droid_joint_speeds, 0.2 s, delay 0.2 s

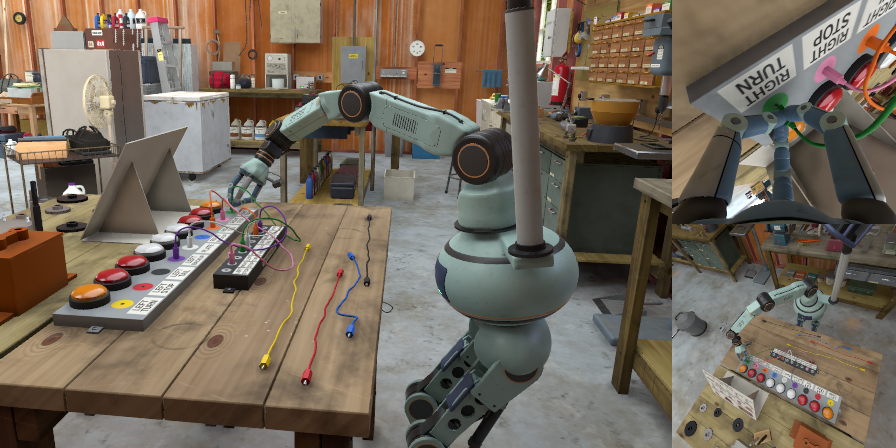R joints 35 61 49 51 62 -97, 660 -287 53, 49 41 -77, 61 47 64, 1, tips 0 -6 142, 10 2 143, -10 2 144. Torso joints 266. Base. Camera 200 1369 464, 9 -96 -27, -100 -9 1

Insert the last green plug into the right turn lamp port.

[0.00, 0.05, -0.02, 0.01, -0.02, -0.02, 0.84, 0.000, 0.000, 0.000, 0.004, 0.007, 0.010, 0.005, 0.004, -0.005, 0.000, 0.000, 0.000, 0.00]
